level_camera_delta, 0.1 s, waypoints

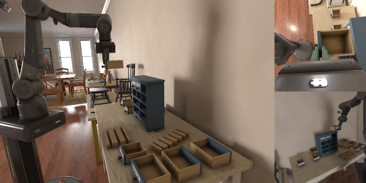R -199 11 957, -16 85 50, 95 0 30, 11. Base. Camera 1252, -1 21 98, 100 4 0

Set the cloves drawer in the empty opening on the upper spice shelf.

R500523500500501501490 B499500500
